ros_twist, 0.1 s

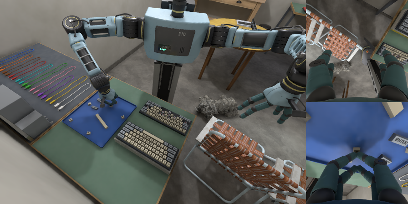R 327 -320 33, -26 -1 -97, 5 -100 0, 0, tips 18 -7 131, 19 6 131, -19 5 130, -19 -5 130. L 497 340 298, 0 0 -100, 0 -100 0, 112, tips 19 66 131, 19 -66 131, -19 -66 131, -19 66 131. Base. Camera 834 -35 688, -64 -4 -77, -13 99 6

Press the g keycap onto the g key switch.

right_twist: {linear: {x: 0.008, y: 0.087, z: 0.072}, angular: {x: 0.01, y: 0.00, z: 0.26}}
right_gripper: {position: 0.000}
right_thumb: {thumb_x: 0.010, thumb_y: -0.040, thumb_z: 0.020}
right_index: {index_x: 0.000, index_y: 0.070, index_z: 0.040}
right_middle: {middle_x: 0.000, middle_y: 0.070, middle_z: 0.040}
right_ring: {ring_x: 0.000, ring_y: -0.070, ring_z: 0.040}
left_twist: {linear: {x: 0.000, y: 0.000, z: 0.000}, angular: {x: 0.00, y: 0.00, z: 0.00}}
left_gripper: {position: 0.112}
left_thumb: {thumb_x: 0.000, thumb_y: 0.000, thumb_z: 0.000}
left_index: {index_x: 0.000, index_y: 0.000, index_z: 0.000}
left_middle: {middle_x: 0.000, middle_y: 0.000, middle_z: 0.000}
left_ring: {ring_x: 0.000, ring_y: 0.000, ring_z: 0.000}
cmd_vel: {linear: {x: 0.000, y: 0.000}, angular: {z: 0.00}}
